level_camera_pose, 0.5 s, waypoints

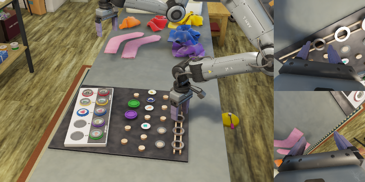R -156 622 1484, 0 100 0, -69 0 -73, 94. L 175 810 1034, 0 100 0, -71 0 -70, 58. Base. Camera 859, 0 56 83, 100 1 0
R461656621500600500431500427094 L544702509500600500429500430058 B500500500

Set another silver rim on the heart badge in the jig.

R461655621 L544707509500600500429500430058
